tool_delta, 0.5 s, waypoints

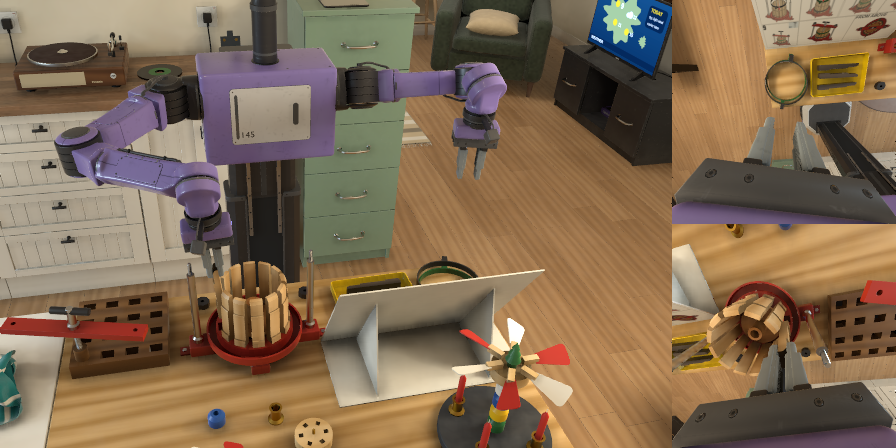R -221 790 1002, 6 99 9, -97 8 -22, 11. L 327 686 1252, -1 100 0, -100 -1 4, 28. Base. Camera 1019, 2 56 83, 100 -3 0

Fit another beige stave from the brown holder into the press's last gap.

R506505530501499500489 L500500500
